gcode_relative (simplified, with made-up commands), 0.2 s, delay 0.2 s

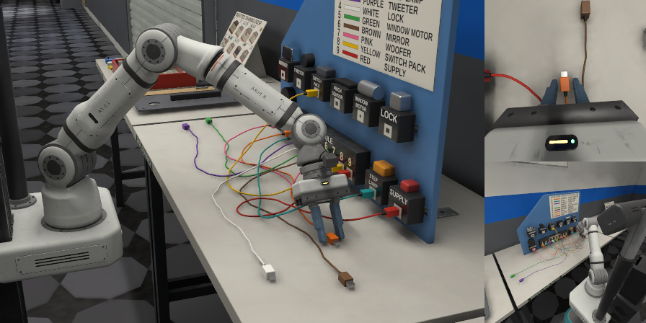R 563 -468 16, 3 -51 -86, -100 -5 -1, 30. Base. Camera 36 -1516 604, 29 90 -34, 95 -31 -1

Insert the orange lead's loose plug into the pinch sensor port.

G91 G1 X0.0 Y0.0 Z0.0 A0.0 B0.0 C0.0 S0.0
